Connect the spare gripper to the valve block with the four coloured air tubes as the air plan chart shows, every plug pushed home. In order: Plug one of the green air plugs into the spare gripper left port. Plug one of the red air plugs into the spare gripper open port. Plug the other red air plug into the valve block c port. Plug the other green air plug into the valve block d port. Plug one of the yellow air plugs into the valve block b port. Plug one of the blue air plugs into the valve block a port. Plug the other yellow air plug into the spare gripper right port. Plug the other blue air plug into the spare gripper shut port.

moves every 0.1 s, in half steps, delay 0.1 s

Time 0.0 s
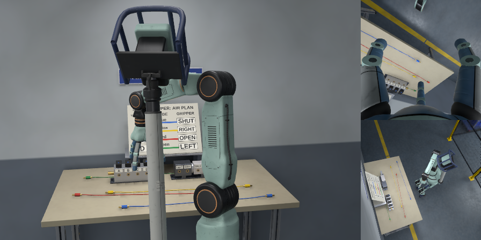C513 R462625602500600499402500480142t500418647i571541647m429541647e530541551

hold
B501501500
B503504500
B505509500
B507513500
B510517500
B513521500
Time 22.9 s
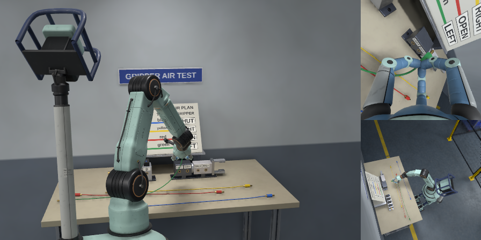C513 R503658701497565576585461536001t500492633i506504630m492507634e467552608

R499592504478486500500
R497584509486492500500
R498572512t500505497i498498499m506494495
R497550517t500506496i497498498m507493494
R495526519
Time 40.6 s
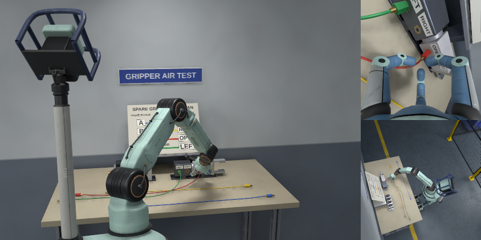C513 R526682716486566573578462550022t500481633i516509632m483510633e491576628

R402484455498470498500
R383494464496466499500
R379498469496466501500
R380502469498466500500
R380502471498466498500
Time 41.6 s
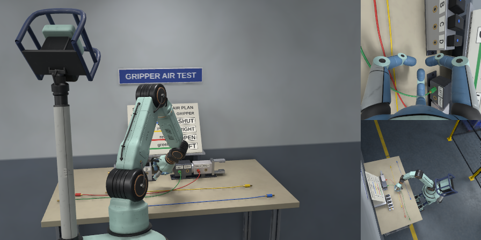C513 R470677696453570554540462583022t500481633i516509632m483510633e470561622

R380500471498466498500
R382500470498466498500
R380500471498466500500
R380500471498466500500
R378500471498466498500
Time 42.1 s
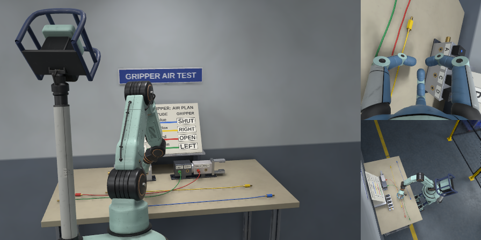C513 R434677687439572534508464593022t500481633i516509632m483510633e458558621

R378498471498466498500
R380500473498468500500
R380506473498468500500
R383516476498468498500
R404532483498472498500
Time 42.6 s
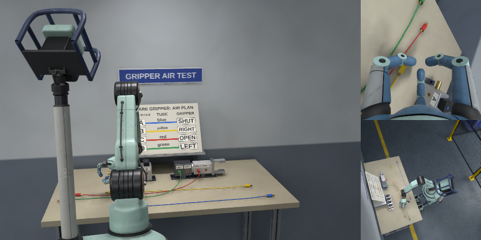C513 R400678678433573512479465591022t500481633i516509632m483510633e445559622

R428544491498476500500
R453542497500484502500
R476532500500494500500
R490518500500498500500
R496506499
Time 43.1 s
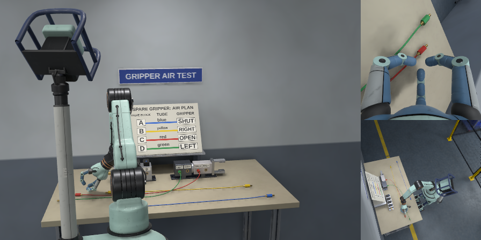C513 R382687676433574499462467586022t500481633i516509632m483510633e436567630

hold
R500502500
hold
hold
hold
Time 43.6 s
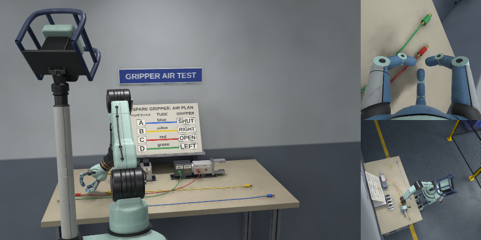C513 R382688675433574499462467586022t500481633i516509632m483510633e436568631

R492506499
R482514499
R474520500
R474522500500498502500
R482524499
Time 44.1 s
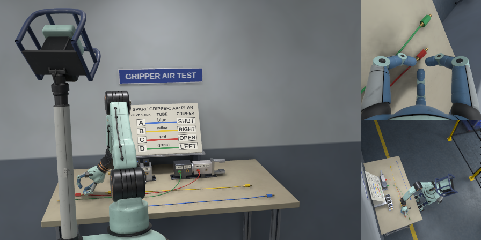C513 R377691675433574498461467586022t500481633i516509632m483510633e434570632

R490522502502500500500
R496518501
R500512500t500506500i496498500m504497500
R500508500
R500508500i496498500m504498500
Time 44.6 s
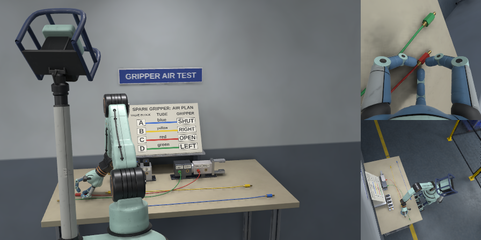C513 R376696675433574498461466586018t500484632i515509633m485509633e432574635

R498508500t500504500i496497500m505498500
R498508500t500503501i496497500m504498500
Rt500503501i496497500m504497500
Rt500504501i496498500m504497500
Rt500500499i498499499m501499499
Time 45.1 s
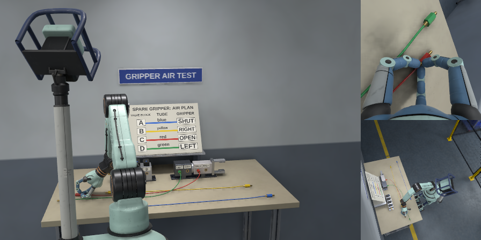C513 R376696675433574498461466586006t500490633i510506633m490506633e432574635

Rt500503497i494497496m505497496
R498504500t500505497i492496496m507496495
Rt500506497i492496496
R498502500i492496495m508495494
Rt500506495i492495495m509495493
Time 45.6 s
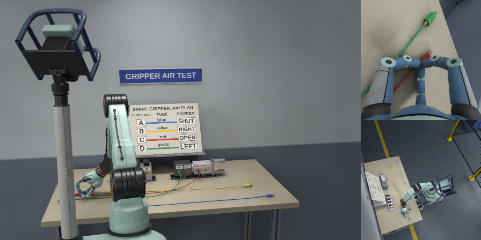C513 R376696675433574499461466586005t500490633i509505632m490506634e432574635

R498502500
R500500500t500504497i497499499m505495496
hold
hold
R504484499500502500500
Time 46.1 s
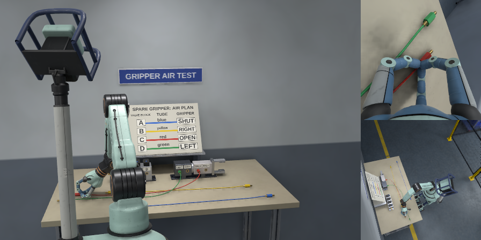C513 R376697675433574499461466586001t500491633i506503630m492506633e431574635

R508468501500506502500
R515448504500518502500
R523434506500532502500
R546430511500542502500
R570436517502548502500
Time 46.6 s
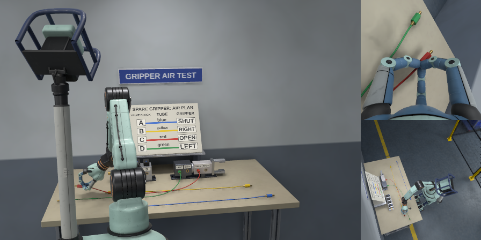C513 R380684677432573511477465591001t500491633i506503630m492506633e435565628

R587458523502552502500
R596484527500552502500t500505497i496498498m507495495
R600498530500552502500m507494494
R600502530502552502500t500506496i495497497m508494494
R602500530502552502500
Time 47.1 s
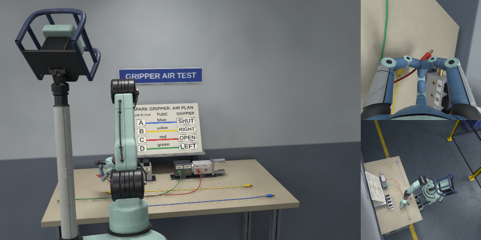C513 R403677684442572539519465592001t500491633i506503630m492506633e444555616

R602500530500552502500
R600502532500552500500
R601504534502554500500
R596510533502554502500
R591518534502552502500
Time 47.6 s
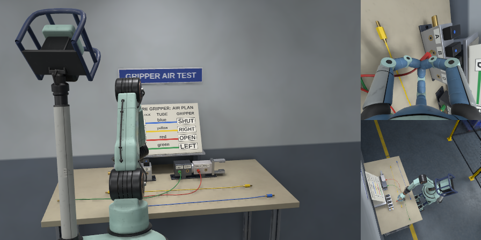C513 R434677694470570565564465568001t500491633i505503630m492506633e449554615

R558536533502542500500
R523548529502528500500
R502538524502514500500
R497518521
R496506515500502498500t500505497i496498498m507495495
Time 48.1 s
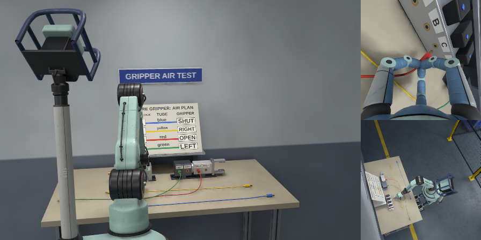C513 R445686701488569571581465547001t500491633i505503630m492506633e449561624

Ri497498498m506495495
R498502502500500500500
hold
hold
hold
hold
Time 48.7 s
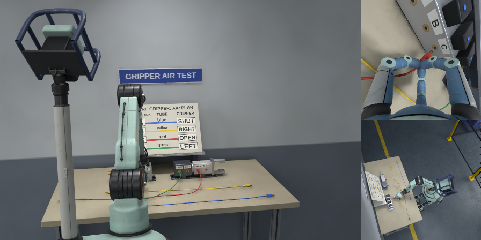C513 R445687703489569571581464547001t500491633i505503631m492506633e449562626

R499498504496500499500
R499494508489500498500
R500496510
R500498512
R500500510
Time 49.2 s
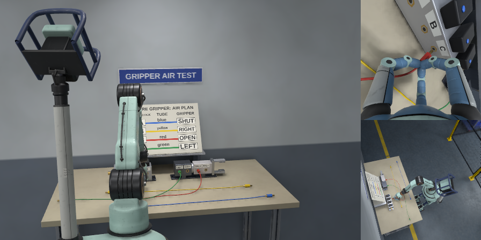C513 R445686704490573568581466548001t500491633i505503631m492506633e449561625

R499500508
R497500509
R498500511
R498500512
R499498516
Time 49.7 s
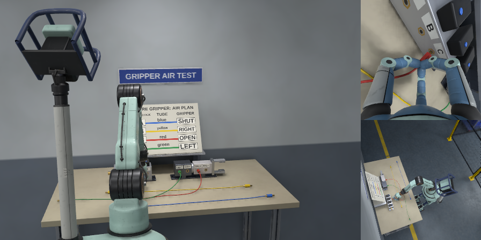C513 R444686707490573568581466549001t500491633i505503631m492506633e449562626

R497498521i496498498m507495495
R495500521t500506496i496498497m507494494
R496498523i495497497m508494494
R496498525
R498500523m509495494
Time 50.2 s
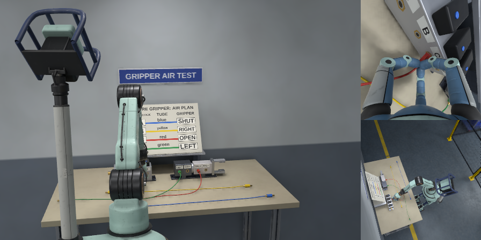C513 R444686710490573568580466549001t500490633i505502630m491505633e448563627

R498500514
R499500508
R500500500
R501500496
R501500492
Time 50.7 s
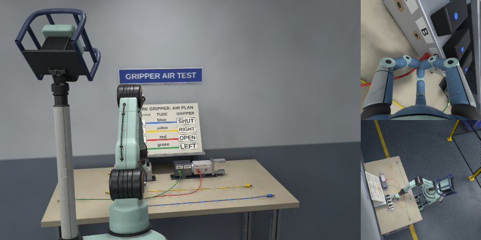C513 R444686710490573568580466549001t500490633i505502630m491505633e448563627

Rt500506496i498499498m507496495
R501500496i497498498
R501500496t500506496i496498497m507495494
Rt500507496i495497497m508494494
Rt500507495m508494493
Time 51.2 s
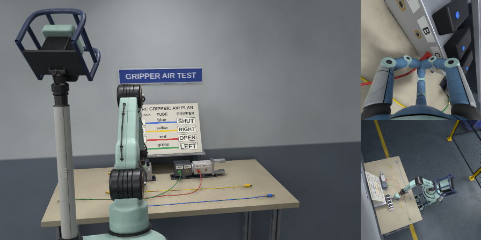C513 R444686709490573568580466549001t500491633i505503631m492506634e448563627

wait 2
Rt500506496i496498497m507495494
R500500500t500499497i502501499m501498496
Rt500492499i509505501m494502498
R501496496t500490500i511506502m491504499
R502488486t500491501m491505501
R502478475t500496500i505503501m495503501
R496468462500490500500
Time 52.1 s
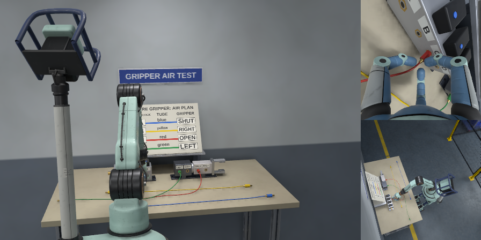C513 R444684707490573568580466549020t500481633i515509632m484509632e449562625

R486460452500478500500
R461468448500464500500
R436480443498454500500
R421492448498450500500
R413498451500448500500
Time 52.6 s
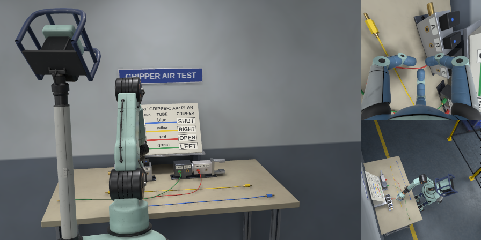C513 R434676693471573562563466570022t500481632i516509632m483510633e449554614

R412502455500450500500
R412502455498450500500
R411502453498448500500
R411502453498448500500
R412502455498450500500
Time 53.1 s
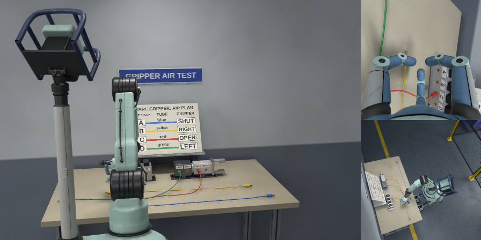C513 R409676680447573542525466591022t500481632i516509632m483510633e446553613

R410502456500448500500
R410502458500448500500
R410502458498450500500
R412510459498450500500
R413522463500450500500
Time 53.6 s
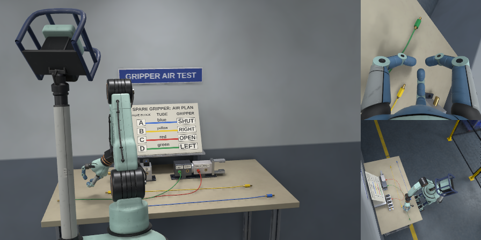C513 R384677668434574513481466592022t500481632i516509632m483510633e439555615

R427536473500456500500
R445544485498464500500
R465538494498476502500
R477528498500488502500
R489514498
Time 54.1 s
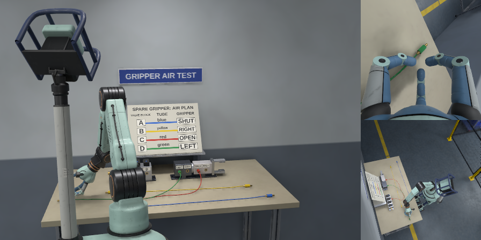C513 R369686662433574491452466581022t500481632i516509632m483510633e430565625

R496506499
hold
hold
R500500500
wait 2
R489506498
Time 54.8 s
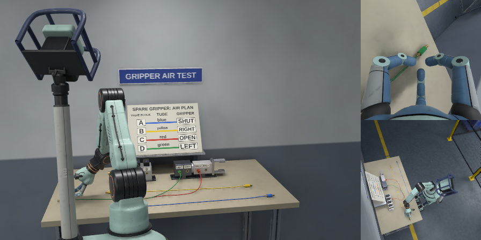C513 R368688662433574491452466581022t500481632i516509632m483510633e429567627

R479514497
R473522496500498500500
R475526496
R481526497
R489522498
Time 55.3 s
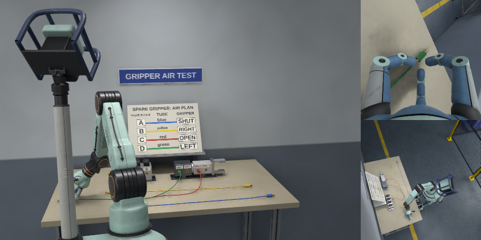C513 R362693661433574490451466580022t500481632i516509632m483510633e425570629

R496516501
R500514500t500505500i496498500m504497500
R500510500
R500508500t500505501i496498500m504497500
R498508502t500504501i496497500m505497500
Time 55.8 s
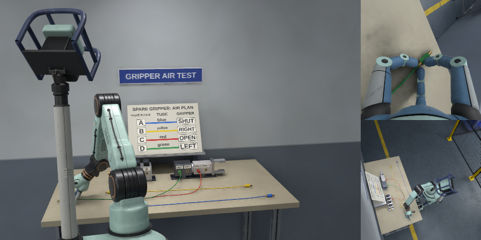C513 R361696660433574490451466580014t500486632i513508633m487508633e424573631

R498508502t500503501i496497500
Rt500504501i496497500m504497500
Rt500504501i495498500m504497500
Rt500500499i498499498m502498498
R498504500t500502497i495497496m504497496
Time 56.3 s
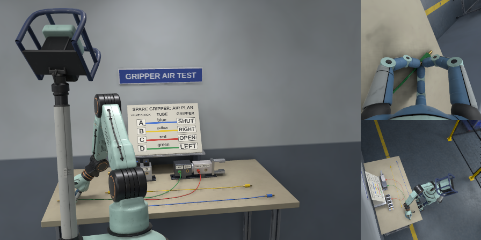C513 R362696661433574490451466580006t500490634i511506633m491506634e423573631

Rt500505496i492496495m507496494
R498502500i492496496m508495495
Rt500506497i491496496
R498500500t500507496m509494494
hold
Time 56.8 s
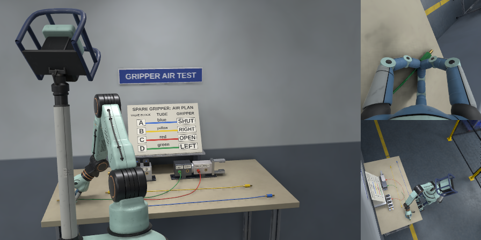C513 R361697661433574490451466580001t500491633i506503630m492506633e423573631

R500500500t500505497i496498498m507495495
Ri497498498m506495495
hold
R500498500
R504486501
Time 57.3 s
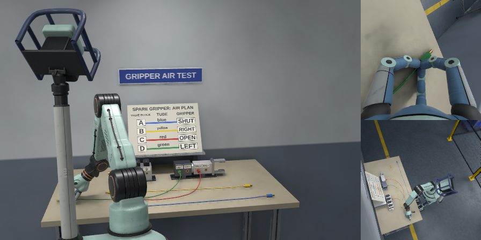C513 R361696661433574490451466580001t500491633i506503631m492506633e423573631

R509468503500504500500
R515446504500516500500
R523432506500526500500
R549430516502536502500
R573436527502542502500
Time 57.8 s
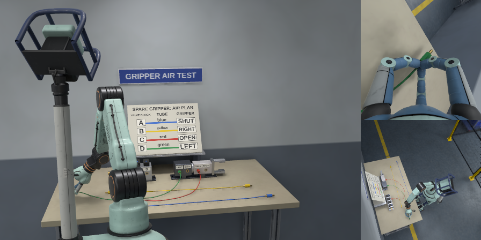C513 R366684662432573500463466586001t500491633i506503631m492506633e428564624

R593460534500544502500
R604484540500544502500i496498497m507494494
R606498542500544502500t500506496i495497497m508494494
R606500542502546502500
R606502542502546500500
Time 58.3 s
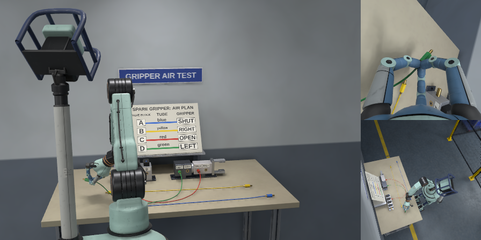C513 R393676673437572529502465593001t500491633i506503631m492506633e440555614

R606502542502544500500m508494493
R604502542502544500500
R604500542500546500500
R606500544500546502500
R606500544502546502500
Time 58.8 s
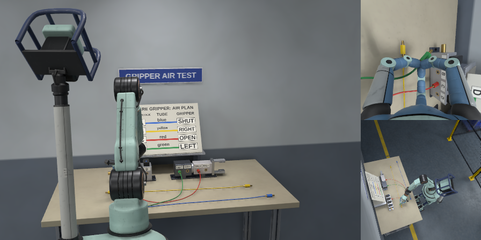C513 R422676685454571553541464584001t500491633i506503631m492506634e448553613

R604500544502546500500
R605502546502546500500
R603510546502546500500
R595520548502544500500
R559538539502534500500
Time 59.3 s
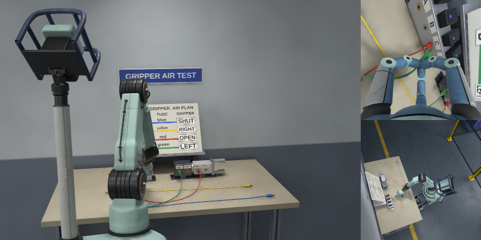C513 R452678698479570569572464559001t500491633i506503631m492506634e454555616

R523550531502524500500
R502538526500514500500
R495518521
R496506513i496498497m507494494
R499502506t500505497i497498498m506495495
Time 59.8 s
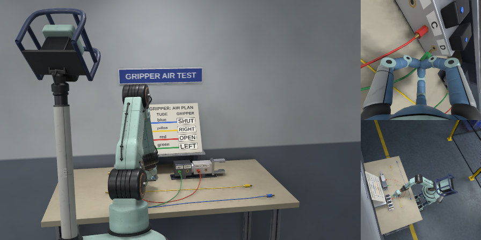C513 R457686705489569571581464547001t500491633i506503631m492506634e455562626

hold
hold
hold
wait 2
R501500504494504499500
R503498508488506498500
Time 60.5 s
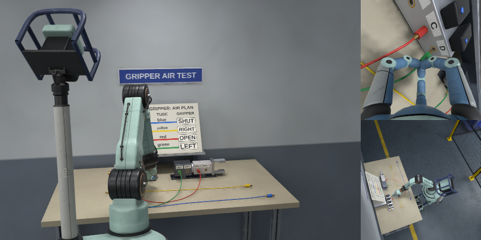C513 R457686705489569571581464547001t500491633i506503631m492506634e455563626

R501498508491504497500
R499500506
R497500509
R499500508
R499500508
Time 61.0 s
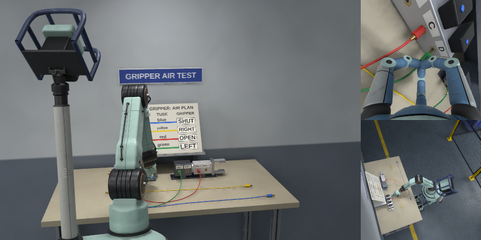C513 R457686707492573567582466547001t500491633i506503631m492506634e454562626

R500500510
R498500512
R497498517
R495498521500500500500t500506496i496498497m508495494
R495500521i495497497m508494494
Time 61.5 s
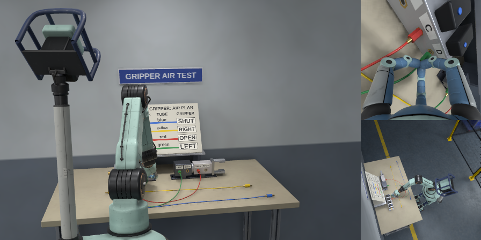C513 R457686710493574567582466547001t500491633i506503631m492506634e454563627

R498500523
R496500527t500507495m509495493
hold
hold
R499500508
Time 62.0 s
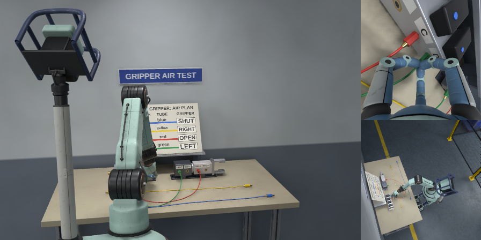C513 R456686712493574567582466547001t500489633i504502630m491504633e453564628

R500500500
R501500496
R501500494
R501500494t500507496i497498498m509495494
R501500494t500506497m508495495
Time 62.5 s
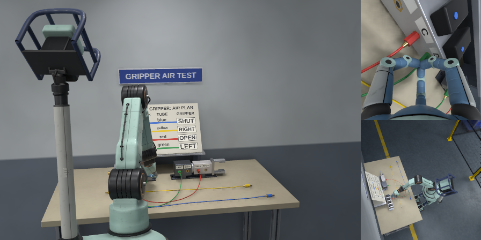C513 R456686712492574567582466547001t500490633i505503631m491505634e454563627

Rt500506496m508495494
Rt500507495i495497496m509494493
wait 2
R502500498t500505496i496498497m507494494
R502500500t500499497i502501499m501498496
R502500498t500493499i509505501m494502498
R501498496t500490500i511507502m491504499
R502488488t500491501
